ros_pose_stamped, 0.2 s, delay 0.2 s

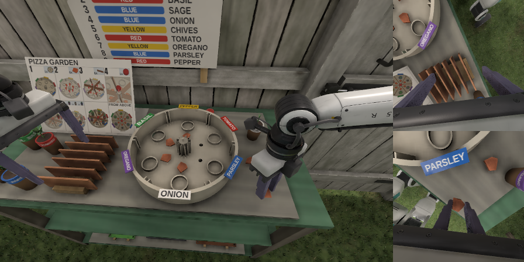R 329 -222 76, -12 -6 -99, 44 -90 0, 32. L 427 327 169, 0 0 -100, -90 44 0, 128. Base. Head -5 46. Camera 150 -7 524, 69 -6 -72, -9 -100 0
right_pose: {position: {x: 0.3294, y: -0.2223, z: 0.0761}, orientation: {x: 0.972, y: 0.226, z: -0.064, w: 0.016}}
right_gripper: {position: 0.0316}
left_pose: {position: {x: 0.4271, y: 0.3269, z: 0.1695}, orientation: {x: -0.529, y: 0.849, z: -0.001, w: 0.001}}
left_gripper: {position: 0.1280}
base: {forward: 0.0000, left: 0.0000, turn_left: 0.000}
head: {pan: -0.088, tilt: 0.804}

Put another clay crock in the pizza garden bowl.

right_pose: {position: {x: 0.3765, y: -0.1683, z: 0.1271}, orientation: {x: 0.968, y: 0.240, z: -0.067, w: 0.017}}
right_gripper: {position: 0.0000}
left_pose: {position: {x: 0.4273, y: 0.3272, z: 0.1692}, orientation: {x: -0.528, y: 0.849, z: -0.001, w: 0.000}}
